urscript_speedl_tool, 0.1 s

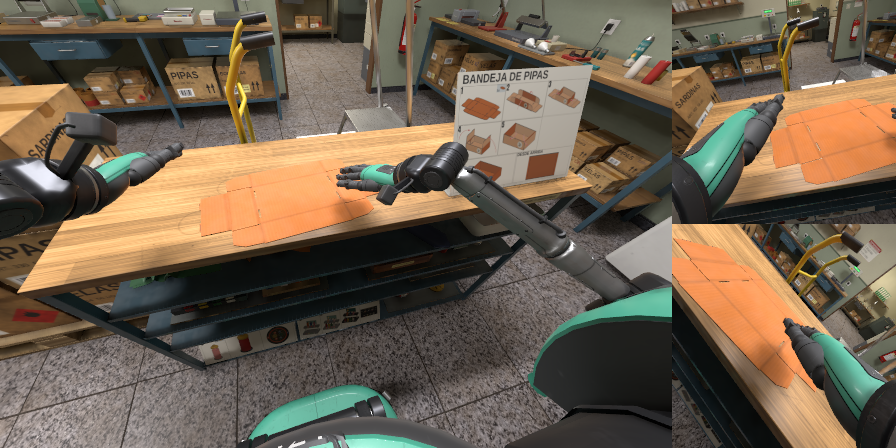R 84 391 404, -9 99 11, -62 -14 77, 28, tips 56 104 74, 27 141 101, 4 154 102, -18 145 97, -39 120 89. L -249 285 305, 42 85 31, 42 13 -90, 28, tips 55 -104 74, 26 -141 100, 5 -153 102, -17 -145 98, -40 -123 85. Base. Camera 1297, 2 75 66, 100 -3 0

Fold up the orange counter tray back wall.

speedl(in_tool([-0.007, 0.007, 0.038, 0.00, 0.00, 0.00]), a=5) # right
rq_move(180) # right
set_thumb([0.000, 0.000, 0.000]) # right
set_index([0.000, 0.000, 0.000]) # right
set_middle([0.000, 0.000, 0.000]) # right
set_ring([0.000, 0.000, 0.000]) # right
set_little([0.000, 0.000, 0.000]) # right
speedl(in_tool([-0.021, -0.036, 0.129, -0.15, -0.29, 0.63]), a=5) # left
rq_move(180) # left
set_thumb([0.000, 0.000, 0.000]) # left
set_index([0.000, 0.000, 0.000]) # left
set_middle([0.000, 0.000, 0.000]) # left
set_ring([0.000, 0.000, 0.000]) # left
set_little([0.000, 0.000, 0.000]) # left
set_base([0.000, 0.000, 0.00])
